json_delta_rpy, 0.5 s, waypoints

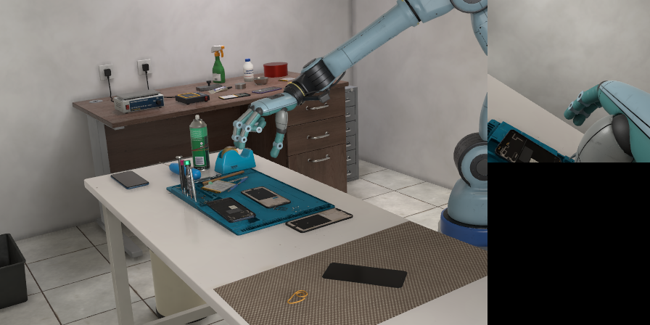R 820 177 171, 30 26 -92, 70 60 39, 87, tips 18 3 148, 28 108 149, 8 107 149, -12 48 78, -26 46 71. Camera 401 1737 615, 27 -92 -29, -96 -26 -7

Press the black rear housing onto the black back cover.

{"arm": {"position": {"x": -3.9, "y": -3.2, "z": 4.9}, "rotation": {"roll": 0.6, "pitch": -0.7, "yaw": 0.2}, "thumb": {"thumb_x": 0.1, "thumb_y": 0.1, "thumb_z": 0.0}, "index": {"index_x": 0.0, "index_y": -0.2, "index_z": -0.2}, "middle": {"middle_x": 0.0, "middle_y": 0.2, "middle_z": 0.0}, "ring": {"ring_x": -0.1, "ring_y": 0.3, "ring_z": -0.4}, "little": {"little_x": 0.3, "little_y": 0.0, "little_z": 0.0}}}
